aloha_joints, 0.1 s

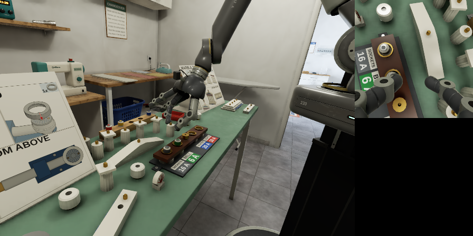R joints 59 29 13 130 63 25 -52, 462 -253 107, 47 14 -87, 37 -93 5, 34, tips 0 -30 176, 30 124 157, 0 28 178, -30 125 157. Torso joints 840. Base. Camera 637 325 340, -29 -89 -34, -96 28 7
[1.024, 0.502, 0.224, 2.275, 1.093, 0.435, -0.905, 0.23, 0.000, -0.030, 0.176, 0.030, 0.124, 0.157, 0.000, 0.028, 0.178, -0.030, 0.125, 0.157, 0.840, 0.000, 0.000, 0.000]

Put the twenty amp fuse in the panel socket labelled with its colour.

[1.006, 0.529, 0.141, 2.164, 0.963, 0.517, -0.794, 0.22, 0.000, -0.030, 0.176, 0.030, 0.124, 0.157, 0.000, 0.027, 0.178, -0.030, 0.124, 0.157, 0.840, 0.000, 0.000, 0.000]
